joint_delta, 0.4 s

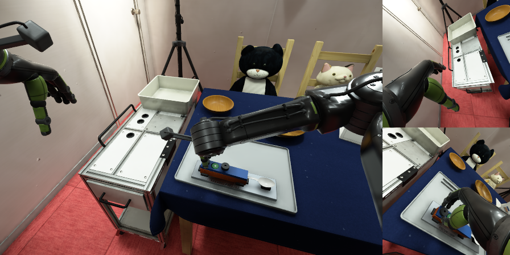R joints 104 28 -111 117 59 -85 114, 471 -100 75, 1 0 -100, 93 -36 1, 25, tips 9 27 124, 24 66 125, 6 69 126, -10 42 56, -22 41 51. L joints 98 55 -60 112 -103 101 -128, 461 243 295, 0 0 -100, -100 0 0, 96, tips 15 12 123, 21 -106 124, 4 -106 125, -13 -107 122, -28 -104 102. Torso joints 267. Base. Camera 107 -9 516, 77 -9 -63, -12 -99 0

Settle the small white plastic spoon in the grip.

R509503508503511495494499t505501500i499501500m500496499r500498510l501498509 B500500500
